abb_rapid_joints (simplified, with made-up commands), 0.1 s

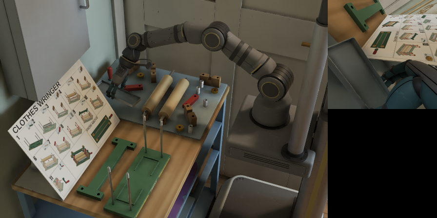R joints 8 56 12 58 32 52 -102, 648 82 76, 24 -5 -97, 21 98 0, 51, tips 13 8 105, 18 71 106, 4 72 105. Torso joints 429. Base. Camera -87 1379 1249, 29 -70 -65, -93 -38 -1
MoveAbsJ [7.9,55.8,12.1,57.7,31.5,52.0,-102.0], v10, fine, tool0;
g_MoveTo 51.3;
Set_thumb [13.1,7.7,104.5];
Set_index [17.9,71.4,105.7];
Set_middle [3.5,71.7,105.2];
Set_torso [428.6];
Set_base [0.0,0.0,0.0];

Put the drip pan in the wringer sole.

MoveAbsJ [4.0,35.6,11.2,80.7,33.2,40.5,-90.5], v1000, fine, tool0;
g_MoveTo 36.7;
Set_thumb [13.3,21.1,103.4];
Set_index [17.7,63.2,105.4];
Set_middle [3.5,66.0,104.4];
Set_base [0.1,-0.1,0.0];
